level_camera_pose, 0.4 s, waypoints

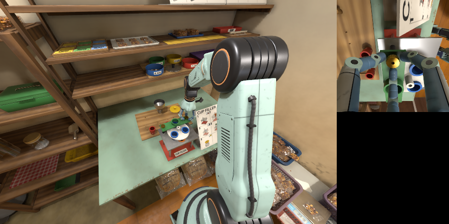R 120 543 512, -1 100 -1, -11 -1 -99, 31, tips 0 -24 147, 21 12 147, -20 12 146. Base. Head -24 44. Camera 1576, 0 70 72, 100 0 0
R530636378499600499489499401031t500500500i500500500m500500500 B500500500 E500500

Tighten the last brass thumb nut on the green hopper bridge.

R530636378499600500445499417019t500508500i497498500m506495501 E501500
